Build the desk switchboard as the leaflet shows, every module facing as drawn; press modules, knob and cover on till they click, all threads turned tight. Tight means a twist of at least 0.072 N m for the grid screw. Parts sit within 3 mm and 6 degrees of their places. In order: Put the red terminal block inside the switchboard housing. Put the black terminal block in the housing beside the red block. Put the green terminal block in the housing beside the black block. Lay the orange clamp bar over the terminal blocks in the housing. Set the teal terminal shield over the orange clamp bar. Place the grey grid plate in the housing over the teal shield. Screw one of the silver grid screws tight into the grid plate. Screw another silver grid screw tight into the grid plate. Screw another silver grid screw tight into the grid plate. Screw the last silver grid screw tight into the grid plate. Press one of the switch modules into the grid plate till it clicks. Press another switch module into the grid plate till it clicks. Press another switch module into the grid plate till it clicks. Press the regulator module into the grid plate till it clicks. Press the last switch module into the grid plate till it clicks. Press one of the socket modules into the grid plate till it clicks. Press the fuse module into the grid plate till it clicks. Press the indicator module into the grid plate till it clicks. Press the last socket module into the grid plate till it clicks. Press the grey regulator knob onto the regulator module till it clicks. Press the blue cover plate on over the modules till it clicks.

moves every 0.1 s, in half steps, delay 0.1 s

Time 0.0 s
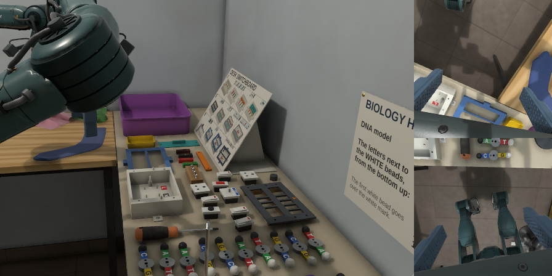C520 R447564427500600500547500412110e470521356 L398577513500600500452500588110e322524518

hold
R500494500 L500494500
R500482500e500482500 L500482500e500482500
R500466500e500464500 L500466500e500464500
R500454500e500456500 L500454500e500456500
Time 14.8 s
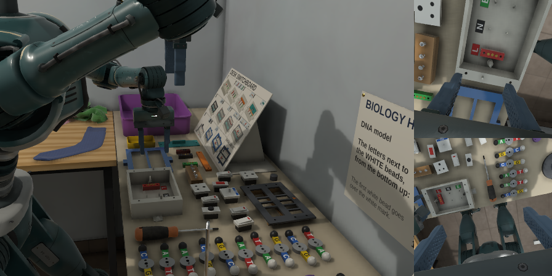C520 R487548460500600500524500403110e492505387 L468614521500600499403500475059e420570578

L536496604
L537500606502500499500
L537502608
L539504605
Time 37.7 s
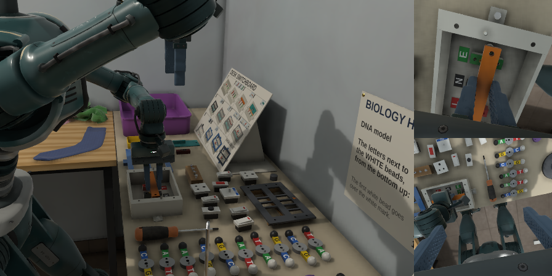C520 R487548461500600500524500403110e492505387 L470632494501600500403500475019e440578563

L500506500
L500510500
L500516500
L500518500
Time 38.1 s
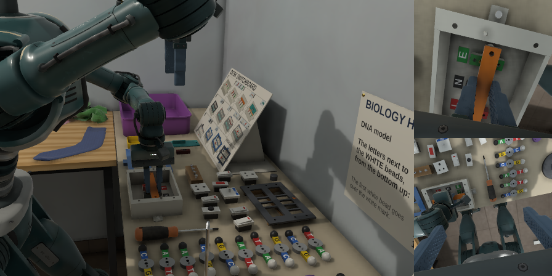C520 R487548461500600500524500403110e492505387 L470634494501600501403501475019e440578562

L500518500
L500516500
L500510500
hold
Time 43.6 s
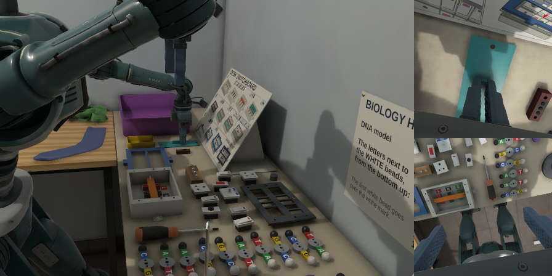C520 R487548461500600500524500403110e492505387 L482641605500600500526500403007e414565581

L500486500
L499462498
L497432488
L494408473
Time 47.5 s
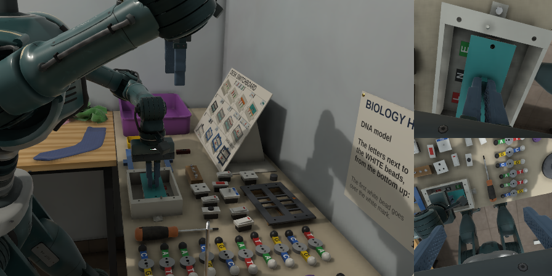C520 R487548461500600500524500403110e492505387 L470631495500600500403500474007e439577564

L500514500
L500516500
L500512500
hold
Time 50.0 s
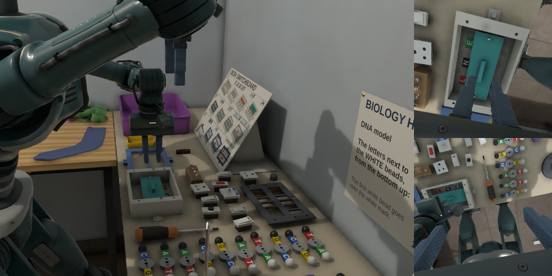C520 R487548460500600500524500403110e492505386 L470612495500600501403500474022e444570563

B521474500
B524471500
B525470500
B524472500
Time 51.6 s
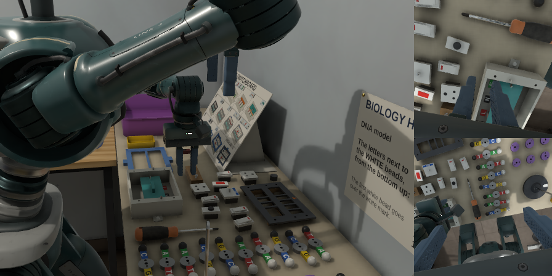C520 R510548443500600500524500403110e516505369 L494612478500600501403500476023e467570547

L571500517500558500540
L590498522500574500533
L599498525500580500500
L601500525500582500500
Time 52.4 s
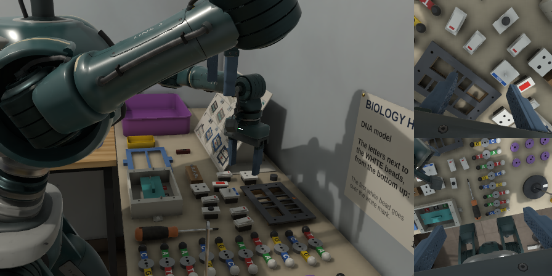C520 R510548443500600500524500403110e516505369 L532613489499600500434500576070e477560541

L572532519501562498500
L553548512501540498500
L529556506500522500500
L513552502
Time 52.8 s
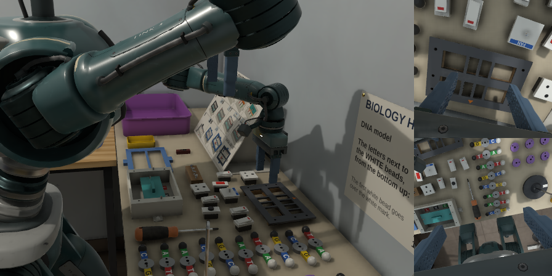C520 R510548443500600500524500403110e516505369 L546621493500600500470500595070e483560534

L504532501
hold
L500502500
hold
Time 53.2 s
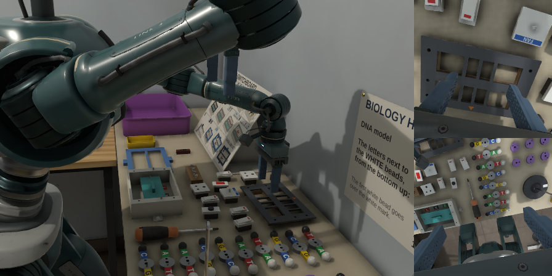C520 R510548443500600500524500403110e516505369 L547626493500600500471500596070e483563531

hold
hold
L500516494500498500500
L501534489
L501546489500498500500
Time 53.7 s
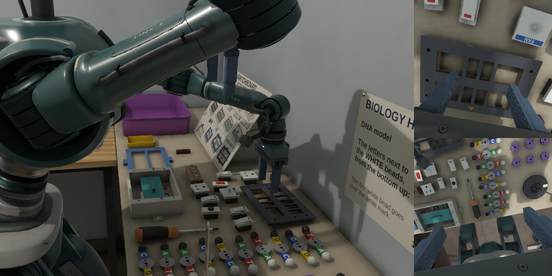C520 R510548443500600500524500403110e516505369 L547628493500600500471500596070e483563531

L501548496
L499542498
L499532498
L500516500
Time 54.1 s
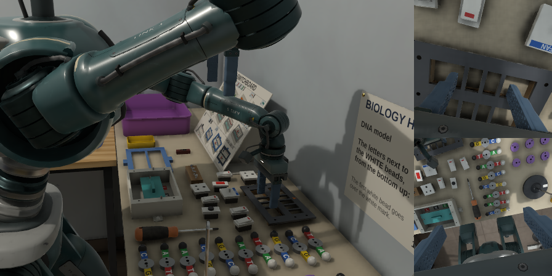C520 R510548443500600500524500403110e516505369 L547638492500600500470500595070e484568528

L500506500
hold
hold
L500498500500500500475
hold
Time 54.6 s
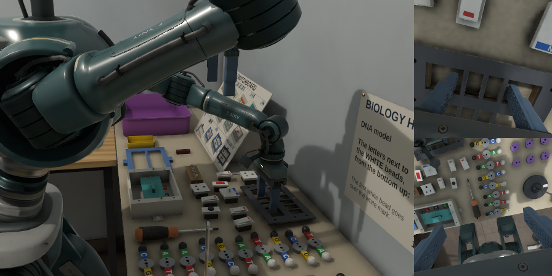C520 R510548443500600500524500403110e516505369 L547640491500600500470500595070e484569527

hold
hold
hold
hold
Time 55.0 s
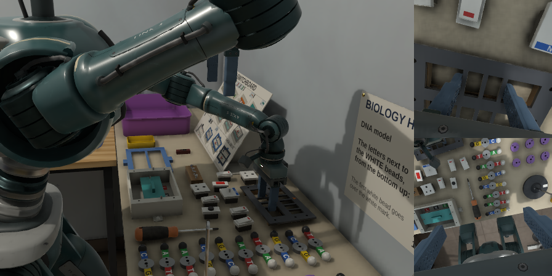C520 R510548443500600500524500403110e516505369 L547640492500600500470500595057e484569527

L500496500
L500474500
L500444500
L500410500
L498392501
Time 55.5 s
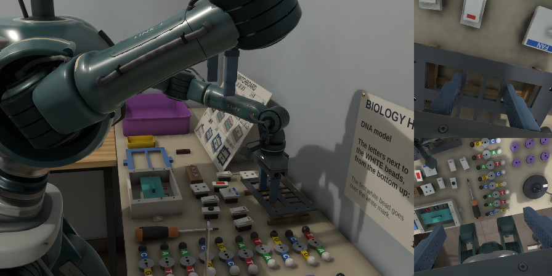C520 R510548443500600500524500403110e516505369 L547631491500600500470500595057e484566529

L499406502
L500432500
L500464500
hold
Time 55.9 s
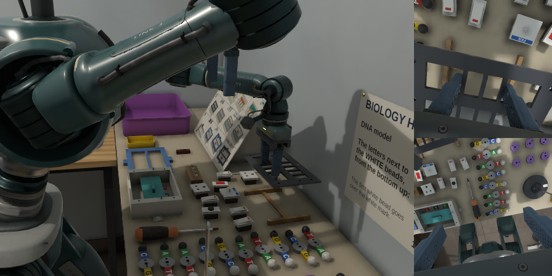C520 R510548443500600500524500403110e516505369 L547613491500600500470500595057e484557532

hold
hold
L500500500502500499500
B499500500
B492496500
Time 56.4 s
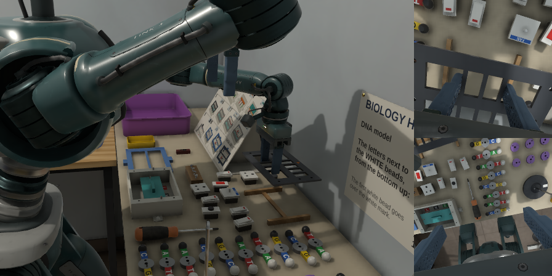C520 R510548443500600500524500403110e516505369 L547613492500600500470500595057e485556532

B480488499
B467480498
B458475498
B455473498
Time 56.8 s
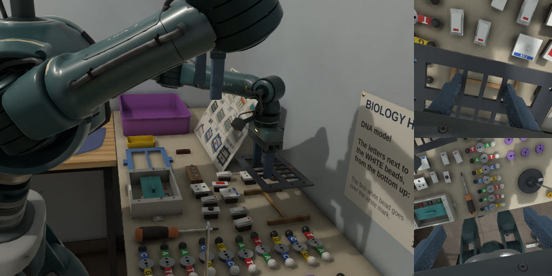C520 R502548434500600500524500403110e509505362 L539613483500600500470500595057e478556526

B459475499
B468480499
B480488499
hold
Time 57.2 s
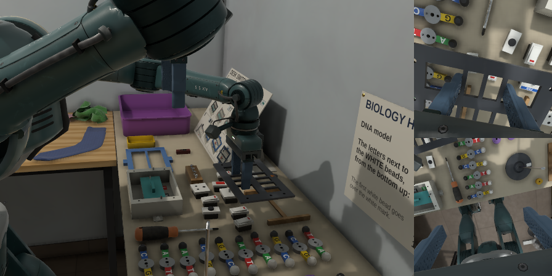C520 R488547420500600500523500403110e494505347 L525612468500600501471499596057e464556511

hold
hold
hold
hold
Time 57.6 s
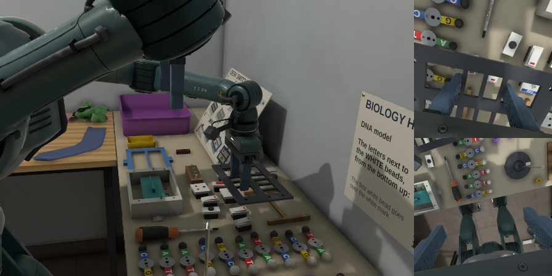C520 R488548420500600500523500403110e493505346 L525613468500600500471500596057e463556509

hold
hold
L476500511
L449500525
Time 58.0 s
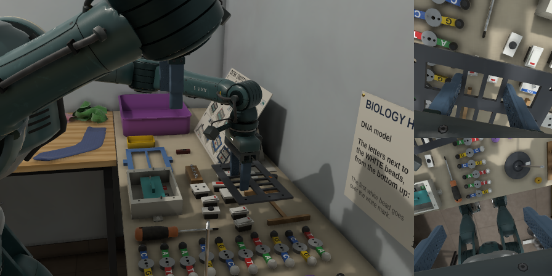C520 R488548420500600500523500403110e493505346 L524613468500600500471500596057e463556509

L422500539500502500500
L402500549
L390500553499502502500
L388500553
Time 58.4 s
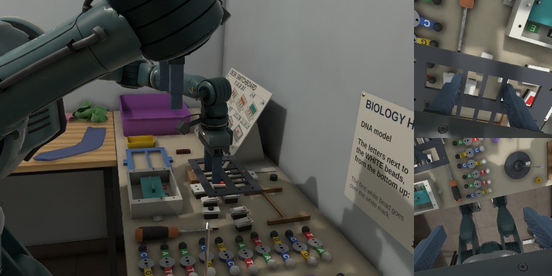C520 R488548420500600500523500403110e493505346 L506613477501600501472500596057e451557523

L388500553501502502500
L386502554501502502500
L387502556
L392504552501502502500
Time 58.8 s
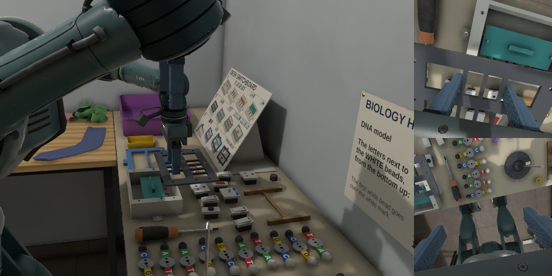C520 R488548420500600500523500403110e493505346 L481613488500600500473500596057e430556539

L408520543
L428538533499502502500
L458548520
L482548509
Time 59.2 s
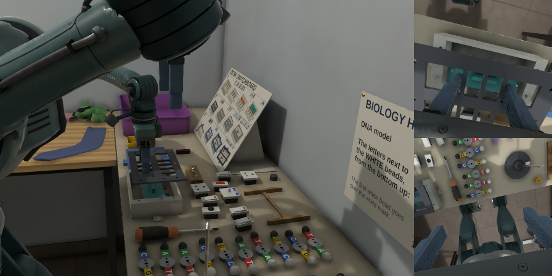C520 R488548420500600500523500403110e493505346 L463618497499600500474500597057e409553546

L495530504
hold
hold
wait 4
L502500501
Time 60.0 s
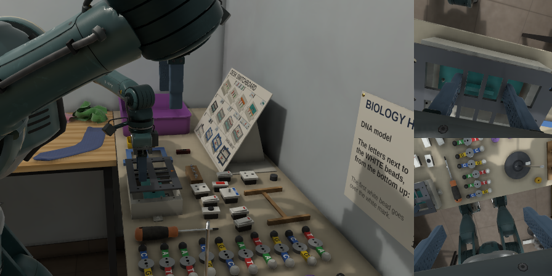C520 R488548420500600500523500403110e493505346 L461624497499600500475500597057e406554546

hold
hold
hold
L501516502
L501532504
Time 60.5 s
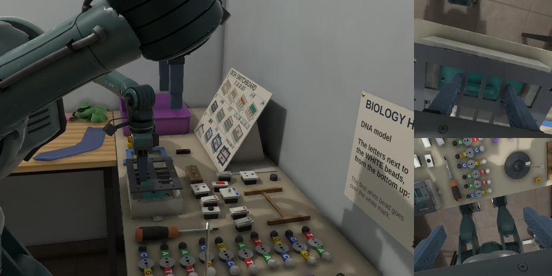C520 R488548420500600500523500403110e493505346 L462624498499600500475500597057e406554546

L501526502
hold
hold
hold
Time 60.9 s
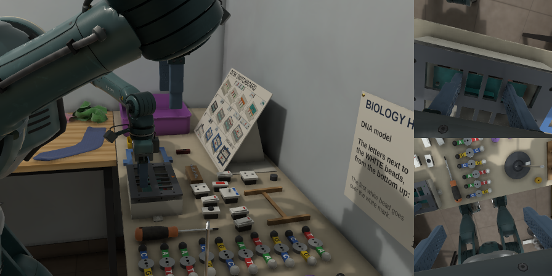C520 R488548420500600500523500403110e493505346 L462628498499600500475499597057e407556545

L502500499499502498500
L502502499
L500506500
L500510500
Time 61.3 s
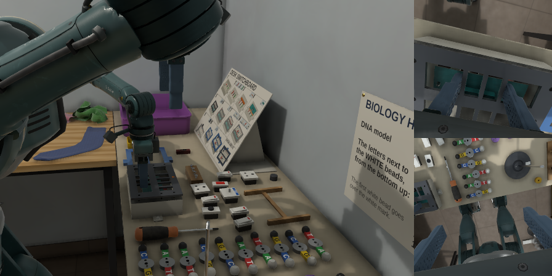C520 R488548420500600500523500403110e493505346 L462629498500600500476500597057e407556545

L500512500
L500514500
L500510500
hold
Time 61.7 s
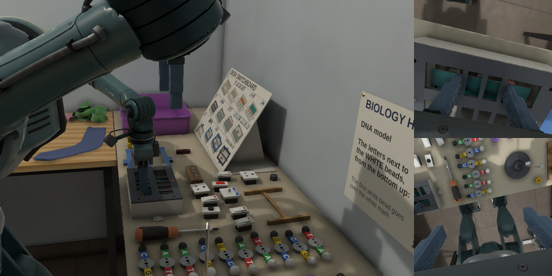C520 R488548420500600500523500403110e493505346 L462631498500600500475500597057e407557545

hold
L500504500500500500513
hold
hold
hold
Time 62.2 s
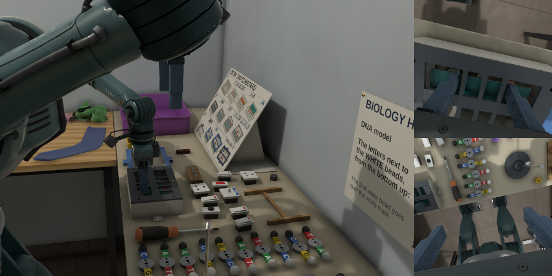C520 R488548420500600500523500403110e493505346 L462632498500600500475500597070e407557545

L500486500
L501460502
L507446508500486500500
L515448516502460499500
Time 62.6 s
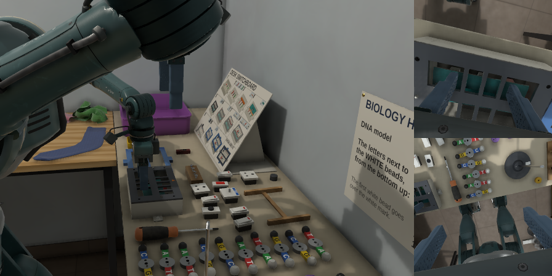C520 R488548420500600500523500403110e493505346 L462628498500600500475500597070e406555545

L519460524500432500500
L520478525500410500500
L522492525500400500500e502494501
L524498526500396500500e506496500
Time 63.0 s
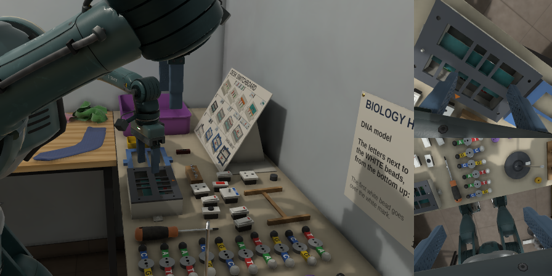C520 R488548420500600500523500403110e493505346 L466619503500600501433500575070e406553546

L527498530500396500500e504498501
L528500531500396500500
L528500531500396500500
L525500530500396500500
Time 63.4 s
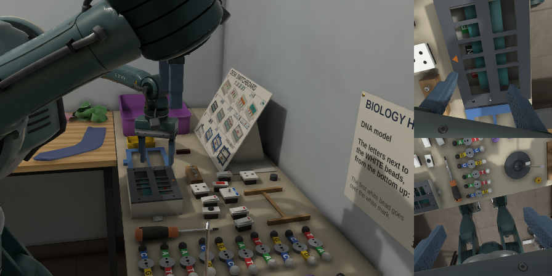C520 R488548420500600500523500403110e493505346 L471619509500600501400500504070e407553546

L525500530500396500500
L527500530500396500500
L528500531501396498500
L528500531502396499500
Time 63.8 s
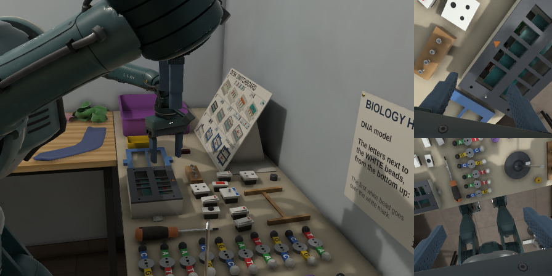C520 R488548420500600500523500403110e493505346 L477619516499600500427499431070e409554545

L527500530500396500500
L527500530500396500500e514498498
L526500532500396500500
L527498530501396498500
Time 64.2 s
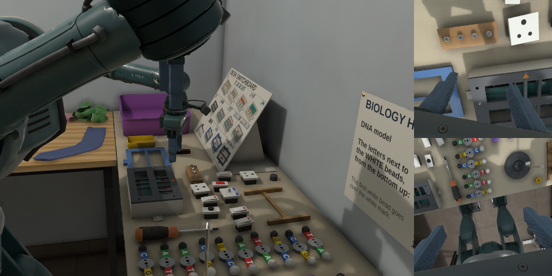C520 R488548420500600500523500403110e493505346 L483619523499600500498500400070e412555545

L527500530502396499500
L526500532500396500500
L527500530499396498500
L527500530500396500500
